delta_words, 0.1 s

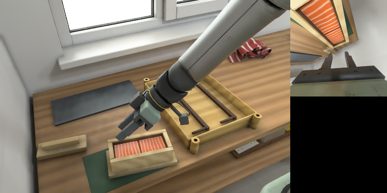R -76 442 404, -72 67 -16, -1 -24 -97, 40. Base. Camera 1384, -2 63 78, 100 3 0

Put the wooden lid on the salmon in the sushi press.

R left 21 up 4 away 4 tipnear 12 cw 12 tipright 5 B500500500
